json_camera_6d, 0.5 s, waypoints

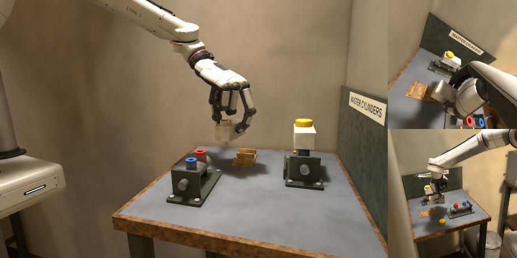R 108 -13 688, 7 97 23, 80 8 -60, 43, tips 22 32 176, 34 96 178, 9 96 178, -14 60 79, -31 59 73. Base. Camera 277, -6 -97 -22
{"arm": {"position": [0.108, -0.013, 0.688], "rotation": [0.600, -0.225, 0.768, 0.796, 0.081, -0.599], "gripper": 0.043, "thumb": [0.022, 0.032, 0.176], "index": [0.034, 0.096, 0.178], "middle": [0.009, 0.096, 0.178], "ring": [-0.014, 0.060, 0.079], "little": [-0.031, 0.059, 0.073]}, "base": [0.000, 0.000, 0.000]}

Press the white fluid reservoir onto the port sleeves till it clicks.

{"arm": {"position": [0.047, -0.021, 0.624], "rotation": [0.967, -0.111, 0.230, 0.249, 0.199, -0.948], "gripper": 0.028, "thumb": [0.023, 0.047, 0.173], "index": [0.033, 0.088, 0.176], "middle": [0.009, 0.090, 0.175], "ring": [-0.014, 0.060, 0.080], "little": [-0.031, 0.059, 0.073]}, "base": [0.000, 0.000, 0.000]}
